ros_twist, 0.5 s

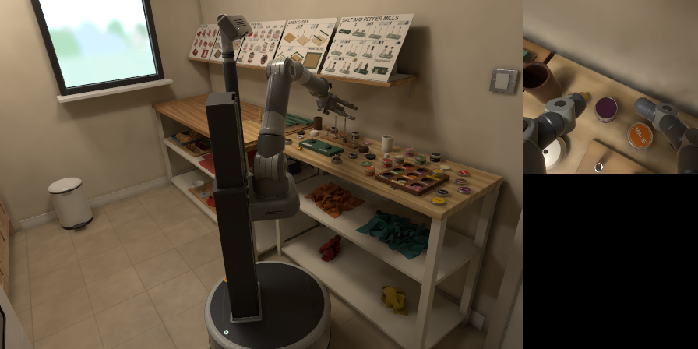R 475 670 133, 43 60 -67, 82 -57 1, 53, tips 0 -40 176, 30 124 157, 0 37 178, -30 124 157. Base. Camera 3 -1243 675, 2 91 -42, 100 -5 -8

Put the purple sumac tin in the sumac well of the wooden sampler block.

twist: {linear: {x: 0.023, y: 0.058, z: -0.079}, angular: {x: -0.13, y: 0.13, z: -0.66}}
gripper: {position: 0.053}
thumb: {thumb_x: 0.000, thumb_y: 0.000, thumb_z: 0.000}
index: {index_x: 0.000, index_y: 0.000, index_z: 0.000}
middle: {middle_x: 0.000, middle_y: 0.000, middle_z: 0.000}
ring: {ring_x: 0.000, ring_y: 0.000, ring_z: 0.000}
cmd_vel: {linear: {x: 0.000, y: 0.000}, angular: {z: 0.000}}
